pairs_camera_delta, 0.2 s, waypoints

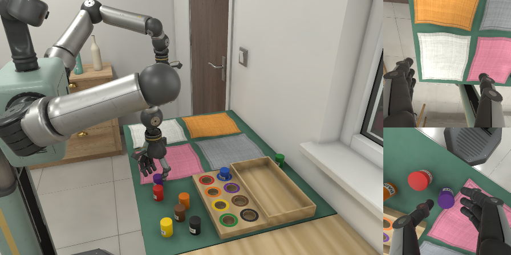R -131 172 1105, 2 89 46, -77 -28 57, 53, tips 0 -36 145, 23 35 147, 0 34 146, -23 35 146. L -132 -172 1412, 2 89 46, 27 44 -86, 126, tips 0 76 145, 23 -74 147, 0 -74 147, -23 -74 147. Base. Camera 721, -2 -89 -46

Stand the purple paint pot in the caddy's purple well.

R: position x=+0 y=+11 z=+5 rotation rx=+0.1 ry=+0.0 rz=+0.0 grip=+1 thumb thumb_x=+0 thumb_y=+0 thumb_z=+0 index index_x=+0 index_y=+0 index_z=+0 middle middle_x=+0 middle_y=+0 middle_z=+0 ring ring_x=+0 ring_y=+0 ring_z=+0 | L: position x=+0 y=+0 z=+0 rotation rx=+0.1 ry=+0.0 rz=+0.0 | base forward=+0 left=+0 turn_left=+0.0
